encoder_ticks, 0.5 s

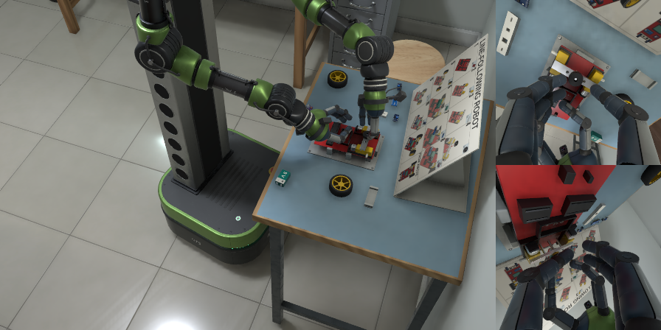R joints -18 -13 88 -4 -25 -81, 485 -6 887, 42 78 -46, -65 61 45, 12, tips 0 -15 145, 12 14 147, -12 14 147. L joints -21 12 79 24 -58 141, 551 0 902, 0 1 -100, 60 -80 0, 34, tips 0 26 146, 12 -25 147, -12 -25 146. Torso joints 776. Base. Camera 863 -981 2059, -37 48 -80, 83 55 -5
1846,1904,3051,2000,1761,1123,12,0,-15,145,12,14,147,-12,14,147,1807,2184,2944,2316,1391,3652,34,0,26,146,12,-25,147,-12,-25,146,776,0,0,2048

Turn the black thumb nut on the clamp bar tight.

1848,1920,3003,2000,1795,1123,13,0,-15,146,12,14,147,-12,14,147,1807,2184,2944,2317,1391,3652,34,0,26,146,12,-25,146,-12,-25,146,777,0,0,2048
